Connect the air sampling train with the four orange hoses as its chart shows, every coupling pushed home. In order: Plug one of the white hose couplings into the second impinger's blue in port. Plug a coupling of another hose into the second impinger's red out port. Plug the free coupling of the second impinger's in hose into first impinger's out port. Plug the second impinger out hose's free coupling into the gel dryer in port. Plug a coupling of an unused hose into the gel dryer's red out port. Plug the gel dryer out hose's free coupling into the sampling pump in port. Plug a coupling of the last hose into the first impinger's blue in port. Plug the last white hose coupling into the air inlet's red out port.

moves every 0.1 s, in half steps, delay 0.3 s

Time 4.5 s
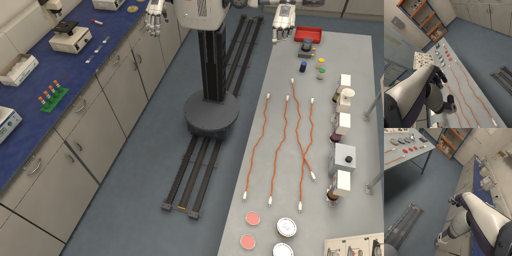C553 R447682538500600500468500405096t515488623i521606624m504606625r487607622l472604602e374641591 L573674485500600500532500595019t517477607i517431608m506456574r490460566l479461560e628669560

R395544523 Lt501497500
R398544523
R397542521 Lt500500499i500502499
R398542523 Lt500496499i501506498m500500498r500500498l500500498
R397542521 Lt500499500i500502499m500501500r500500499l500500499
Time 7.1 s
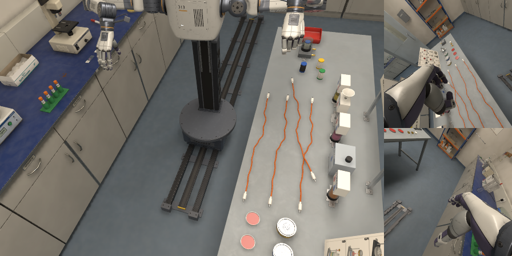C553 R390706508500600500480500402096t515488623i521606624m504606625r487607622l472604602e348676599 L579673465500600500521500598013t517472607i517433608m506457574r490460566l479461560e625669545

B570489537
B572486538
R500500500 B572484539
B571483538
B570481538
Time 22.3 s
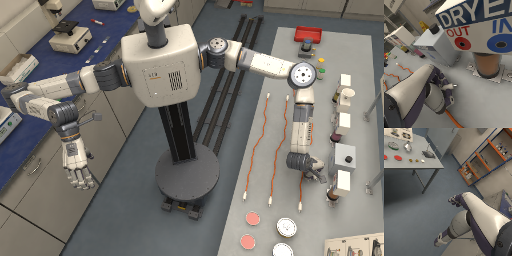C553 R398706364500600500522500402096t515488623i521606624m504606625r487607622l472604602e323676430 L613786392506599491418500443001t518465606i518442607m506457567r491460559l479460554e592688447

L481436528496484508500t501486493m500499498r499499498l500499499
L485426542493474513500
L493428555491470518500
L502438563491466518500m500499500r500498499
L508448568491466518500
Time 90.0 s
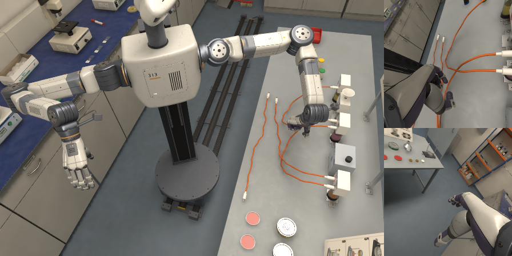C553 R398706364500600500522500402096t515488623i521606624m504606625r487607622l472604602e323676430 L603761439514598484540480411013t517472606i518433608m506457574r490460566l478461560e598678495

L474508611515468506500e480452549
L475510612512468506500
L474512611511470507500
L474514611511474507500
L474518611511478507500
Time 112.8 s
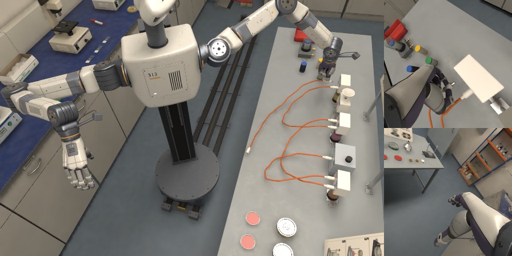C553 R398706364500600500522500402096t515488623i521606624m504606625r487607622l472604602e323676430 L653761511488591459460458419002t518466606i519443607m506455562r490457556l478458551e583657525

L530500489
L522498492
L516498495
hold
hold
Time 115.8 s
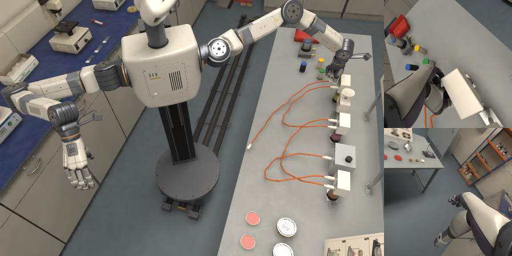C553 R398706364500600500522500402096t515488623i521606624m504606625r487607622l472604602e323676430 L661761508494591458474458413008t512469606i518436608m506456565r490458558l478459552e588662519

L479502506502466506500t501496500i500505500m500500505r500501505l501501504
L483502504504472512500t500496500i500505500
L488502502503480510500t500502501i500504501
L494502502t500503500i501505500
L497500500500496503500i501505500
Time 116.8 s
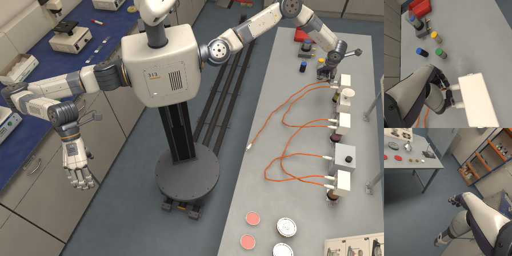C553 R398706364500600500522500402096t515488623i521606624m504606625r487607622l472604602e323676430 L656762510507591460501460409000t518465605i519446606m506456573r490460565l479461558e587658519

L521498488t503485492i503514492m500500497r500500497
L524498486m500500497r500500497l500500498
L529498485i503515491m500500497r500500497l500500498
L530498483t505485491i503517489m500500497l500500498
L532498482i504517489m500500497r500499497l500499498
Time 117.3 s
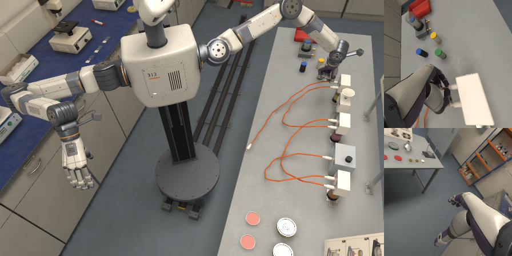C553 R398706364500600500522500402096t515488623i521606624m504606625r487607622l472604602e323676430 L657761510507592460501460408000t514462605i519445608m506456568r491460561l479460554e588659517

hold
Lm500499498l500499499
Li504518488m500499498r499499499l500499499
hold
L523502484
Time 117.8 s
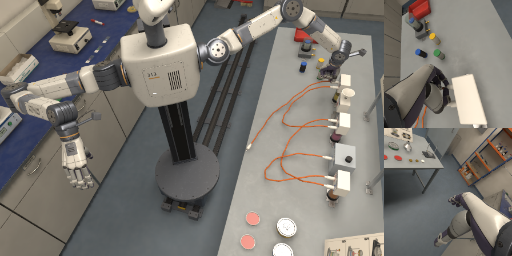C553 R398706364500600500522500402096t515488623i521606624m504606625r487607622l472604602e323676430 L659761509507592461502460408000t512460604i519444608m507456564r491459557l479459552e589660516

Lr500498499
hold
L518502488t507488494i503516490m500500501r500499500
L511502491t506497498i501506495m500501505r500501502l500500503
L503504495t505507501i499495498m500502508r500502505l501502507
L497504500t505511503i499491499m500500506r500502509
L494504502500500500500t506513504i499491500m500500504l500501503e493498511
L492502506t505510502m500500502l500500502
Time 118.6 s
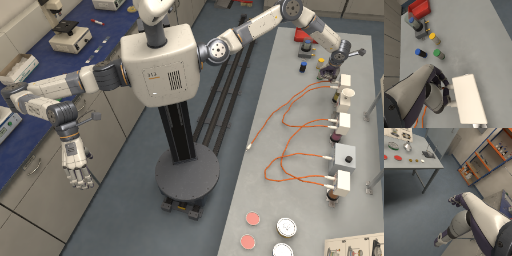C553 R398706364500600500522500402096t515488623i521606624m504606625r487607622l472604602e323676430 L659761509508591460501460408000t513461604i518443607m507457567r490458558l478459554e588659517

L491494508t501504500i500497501m500500504r500500502l500500502
L489478509
L479464496502506499500t499499499
L456456474504514499500
L436464446507524499500
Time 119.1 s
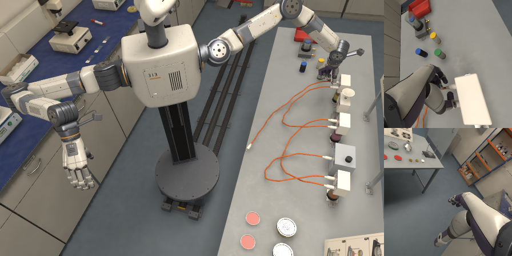C553 R398706364500600500522500402096t515488623i521606624m504606625r487607622l472604602e323676430 L657760510508591460501460408014t518474607i518434608m507456574r490460566l479461559e587658519

L423480426509532498500t499500500
L418496414510538497500e485456491
L419504411510540497500e491468489
L420506416510540497500
L418508420511540494500
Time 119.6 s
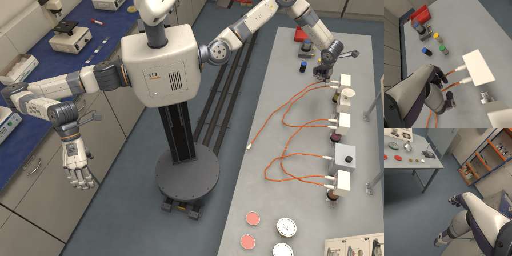C553 R398706364500600500522500402096t515488623i521606624m504606625r487607622l472604602e323676430 L642753498502594465482466408013t517473606i518433608m507456574r490460566l479461559e581645520

L416514421511538494500
L413522421508538494500
L416530421506534495500e524524478
L419536424506528495500e531542478
L430538435505518496500
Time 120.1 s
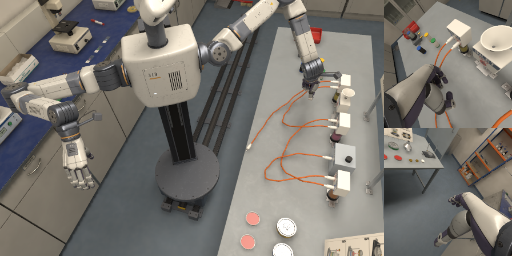C553 R398706364500600500522500402096t515488623i521606624m504606625r487607622l472604602e323676430 L621756478496597474451476416013t517473606i518433608m507456574r490460566l479461559e582641515

L444534450
L462522466
L481512482
hold
hold
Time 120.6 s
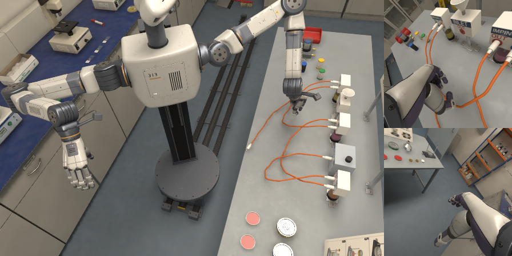C553 R398706364500600500522500402096t515488623i521606624m504606625r487607622l472604602e323676430 L607763464496597478439480423013t517473606i518433608m507456574r490460566l479461559e588649510

hold
B497502497
B487508490
B474515480
B461522470
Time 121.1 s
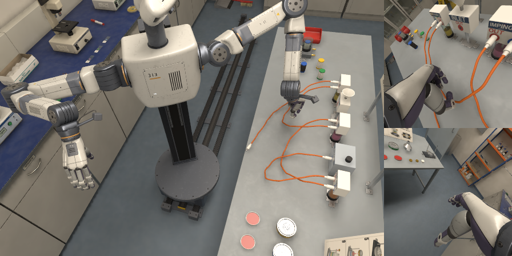C553 R398706364500600500521500402096t515488623i521606624m504606625r487607622l472604602e323676431 L605764463495597478439480423013t517473606i518433608m507456574r490460566l479461559e590652509

B452526464
B449527462
B451524463
B458519468
B469513477
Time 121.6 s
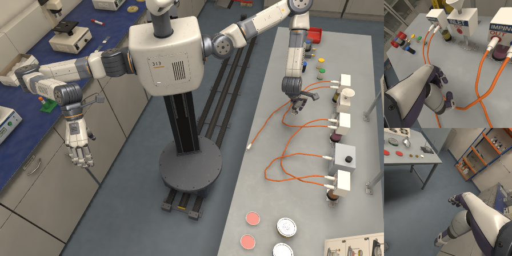C553 R393705394500600500511500401096t515488623i521606624m504606625r487607622l472604602e325676467 L609764470493597478431479430013t517473606i518433608m507456574r490460566l479461559e599652517

B483506488
hold
hold
hold
hold
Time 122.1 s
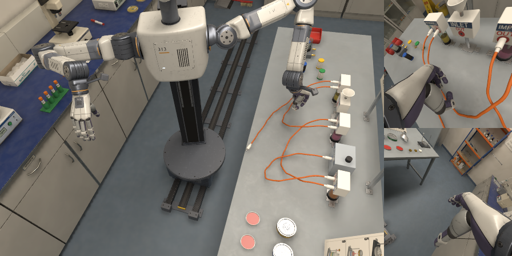C553 R390705414500600499504499400096t515488623i521606624m504606625r487607622l472604602e327676492 L611764474491597478426479436013t517473606i518433608m507456574r490460566l479461559e604652521

hold
hold
hold
hold
L488498492
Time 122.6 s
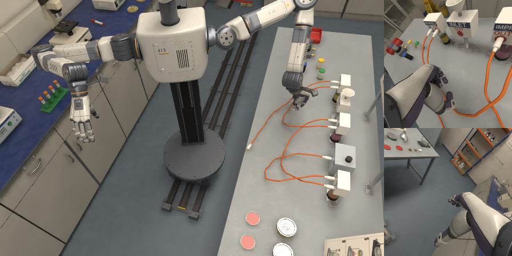C553 R390706413500600500504500400096t515488623i521606624m504606625r487607622l472604602e327676491 L611764473491597479426479436013t517473606i518433608m507456574r490460566l479461559e604652521

L473496486500502500500
L449492472500512497500
L432490460502526496500
L422490454503536495500
L424492456504540492500
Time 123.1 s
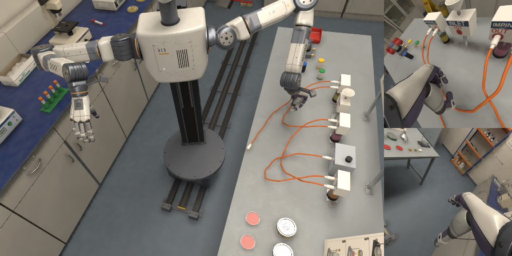C553 R390706413500600500504500400096t515488623i521606624m504606625r487607622l472604602e327676491 L608764471491597479426480436013t517473606i518433608m507456574r490460566l479461559e604653521

L429494459502540493500
L433496461502542493500
L436498462502542493500
L437500463501542492500
L437502463499542493500
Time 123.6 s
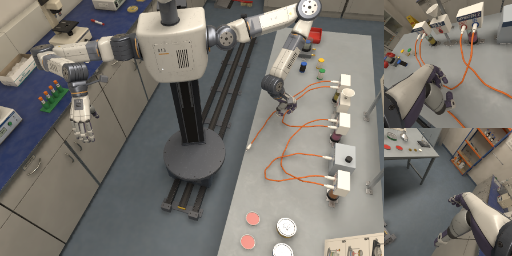C553 R390706413500600500504500400096t515488623i521606624m504606625r487607622l472604602e327676491 L588762460491598485408486465013t517473606i518433608m507456574r490460566l479461559e608664513

L437504463498542491500
L437506463498540491500
L436510462498540491500
L433514459498540494500
L428518458498542494500
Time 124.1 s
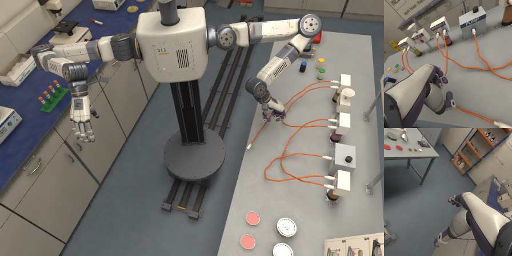C553 R390706413500600500504500400096t515488623i521606624m504606625r487607622l472604602e327676491 L573762452493599488400493499013t517473606i518433608m507456574r490460566l479461559e609681505

L424526456497540493500
L422538457497536493500
L440548466497522497500e469578455
L460550478499510498500e477546459
L483536488e489516470
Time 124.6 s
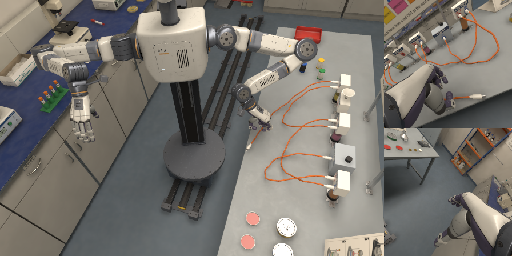C553 R390706413500600500504500400096t515488623i521606624m504606625r487607622l472604602e327676491 L558766442495599488404499529013t517473606i518433608m507456574r490460566l479461559e607698496

L495518497e496502485
L500506500
hold
hold
hold
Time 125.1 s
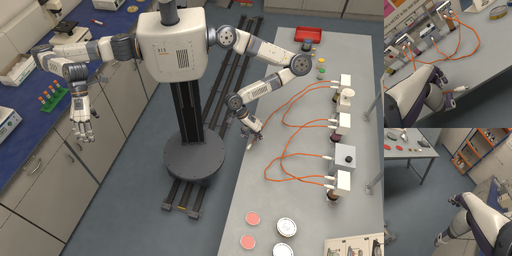C553 R390706412500600500504500400096t515488623i521606624m504606625r487607622l472604602e327676491 L551775438496599487407500536013t517473606i518433608m507456574r490460566l479461559e602709488

L497506493
L493514485
L490530478498502501500e492504471
L490544475500504503500e490496459
L492548481e491492456
L495542491t500495501i500505500e491492463
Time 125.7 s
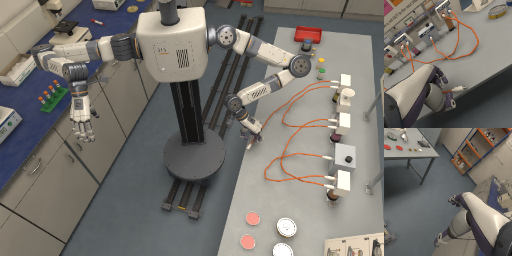C553 R390706413500600500504500400096t515488623i521606624m504606625r487607622l472604602e327676491 L550777437495599487407500536013t517473606i518433608m507456574r490460566l479461559e601710487

L499526498e494494477
L500512500t500496500i500505500e497496490
Li501506500e500498497
L501502502t500499500
Lt500498500i500505500
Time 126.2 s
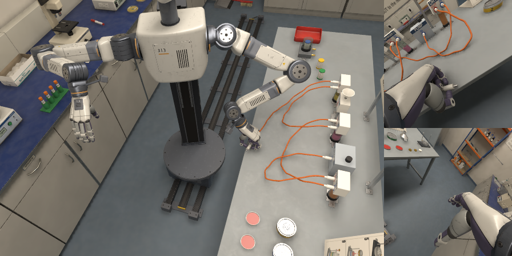C553 R390706413500600500504500400096t515488623i521606624m504606625r487607622l472604602e327676491 L548786433494599487407499537006t517468607i518438608m507456574r490460566l479461559e599709478

L500502500500500500500t500499498i500502498
Lt501493496i501507496m500500497r500500497l500500498
Lt502487493i503512492
Lt502486493i503513492m500500497r500500497l501500497
Lt502486493i502514492m500500497r500500497
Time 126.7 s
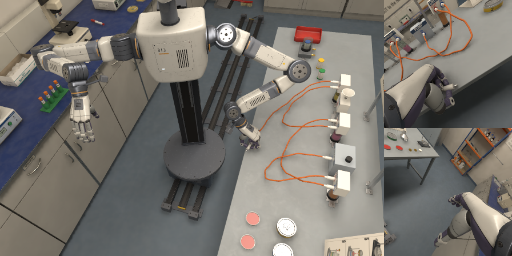C553 R390706413500600500504500400096t515488623i521606624m504606625r487607622l472604602e327676491 L548786433494599487407499537003t517467606i518442607m507456574r490460566l479461559e599709478

Lm500500497r500500497l501499498
Li503514493m500500497r500500497l500500498
Lm500500497r500500497l500500498
L500500500
Li503514492m500500497r500499497l500499498
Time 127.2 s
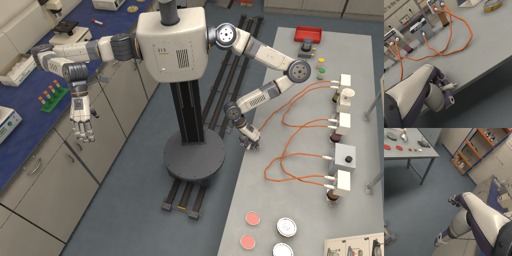C553 R390706413500600500504500400096t515488623i521606624m504606625r487607622l472604602e327676491 L548786433494599487407499537001t518465605i518443607m507456569r490460561l479460556e599709478

L501492502
L504476502m500500497l500499498
L512456508499492498500m500499498r499499499
L525438518499480498500
L538436528500468497500
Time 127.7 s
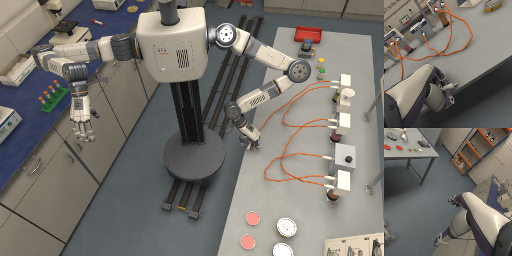C553 R390706412500600500504500400096t515488623i521606624m504606625r487607622l472604602e327676491 L549785434494599487407499537001t518465605i518443608m507456565r490459557l479459553e599709478

L546442532500462497500i503514491r500499499l500499499
L549454535501460494500
L552464536501458494500
L552470536502456496500
L549476535502458496500
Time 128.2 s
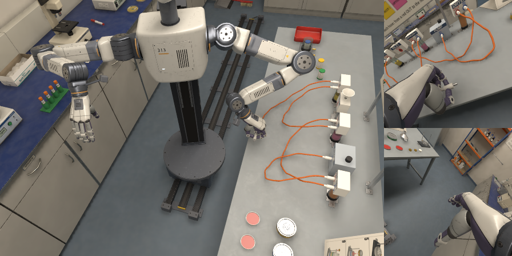C553 R390706413500600500504500400096t515488623i521606624m504606625r487607622l472604602e327676491 L558771440500599486401502513001t518465605i519443608m507455563r490458556l478458551e603701484

L548480534502458496500
L548484534502458496500
L548486531502458496500
L546488532502458496500
L543488532502458496500
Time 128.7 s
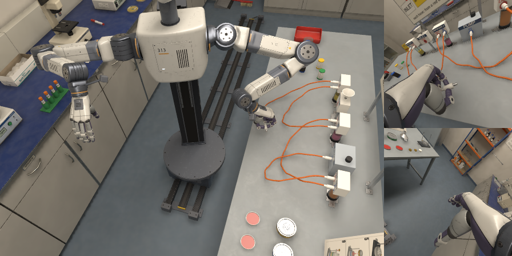C553 R390706413500600500504500400096t515488623i521606624m504606625r487607622l472604602e327676491 L570765449508599488403505478001t518465605i519443608m507455563r490458556l478458551e606695490

L545490533505458496500
L548492534505458496500
L548494534505458496500
L548494534503458497500
L546494532503458497500
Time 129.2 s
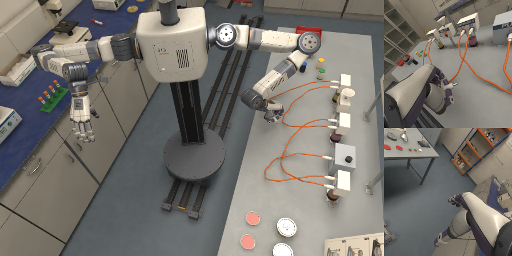C553 R390706413500600500504500400096t515488623i521606624m504606625r487607622l472604602e327676491 L581762457514599494417509445001t518465605i519443608m507455563r490458556l478458551e608688496

L548494534504458499500
L549496535504458499500t501487494i503515490r500499500
L551494538504458499500
L553492540505458496500
L555492543506458498500
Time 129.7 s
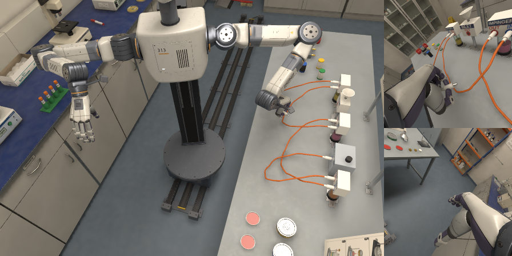C553 R390706413500600500504500400096t515488623i521606624m504606625r487607622l472604602e327676491 L592761464516599502438512422001t518465605i519443608m507455563r490458556l478458551e609683502

L558490546504458499500
L566488550504460499500
L575488555503466500500e494464543
L576494550503476500500e494470541
L570500539
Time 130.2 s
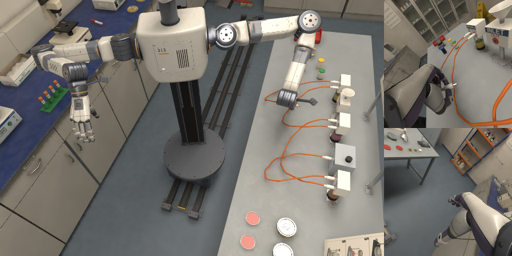C553 R390706412500600500504500400096t515488623i521606624m504606625r487607622l472604602e327676491 L605759475515598511470516406001t518465605i519443608m507455563r490457556l478458551e609675510

L549506522
L527506509
hold
hold
hold
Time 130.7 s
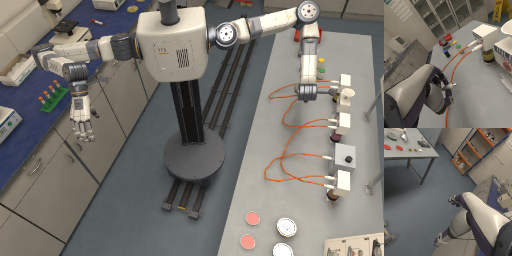C553 R390706413500600500504500400096t515488623i521606624m504606625r487607622l472604602e327676491 L620758485513598515483517403001t518465605i519443608m507455563r490457556l478458551e608669517

L531504488500502497500
L562508476
L586512467500502497500
L587512468499502498500
L572510475
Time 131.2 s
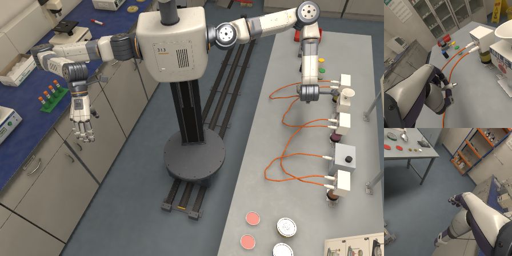C553 R389706413500600500504500400096t515488623i521606624m504606625r487607622l472604602e327676491 L624759483515598515482517403001t518465605i519443608m507455563r490457556l478458551e608669517

L552506484
L527502492
hold
hold
hold
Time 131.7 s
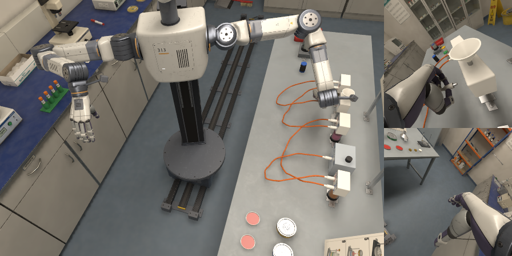C553 R390706413500600500504500400096t515488623i521606624m504606625r487607622l472604602e327676491 L641761477515598514482517403001t518465605i519443608m507455563r490457556l478458551e609674511

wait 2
L515502496
L528502490501500502500
L534502488
L528502490
L522500492
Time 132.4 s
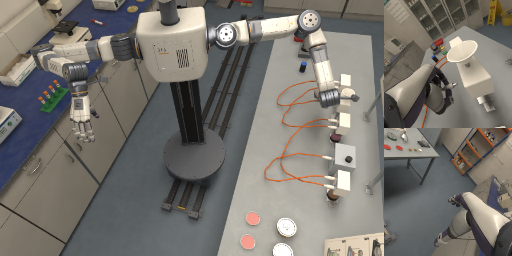C553 R390706413500600500504500400096t515488623i521606624m504606625r487607622l472604602e327676491 L643761477516598514482517403001t518465605i519443608m507455563r490457556l478458551e609675510

L516500495
L515500496
hold
L510502497
hold
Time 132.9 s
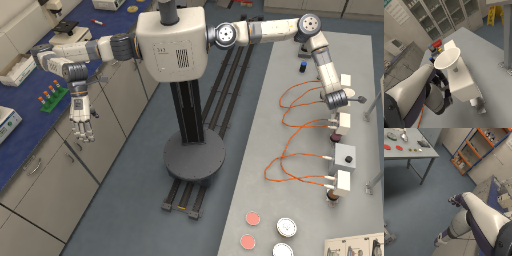C553 R389706413500600500504500400096t515488623i521606624m504606625r487607622l472604602e327676491 L648761475515598515482518403001t515465605i519443607m507455563r490457556l478458551e609677507

hold
L515500496500496500500t507481489i505521484
L518502493499494498500t508475484i506525479
L524502491499490498500
L525502490499490498500t508474482i507526480
